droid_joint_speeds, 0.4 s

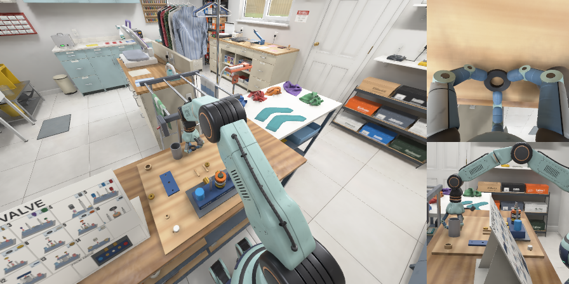R joints 5 45 68 1 58 -69, 603 -52 10, 0 0 -100, 43 90 0, 39, tips 0 -29 132, 23 13 131, -24 13 131. Torso joints 243. Base. Camera 43 165 634, 60 -39 -69, -55 -84 0

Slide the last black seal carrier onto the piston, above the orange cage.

[0.00, -0.38, 0.47, 0.00, -0.09, 0.02, 0.83, 0.000, 0.000, 0.000, 0.000, 0.000, 0.000, 0.000, 0.000, 0.000, 0.000, 0.000, 0.000, 0.000]
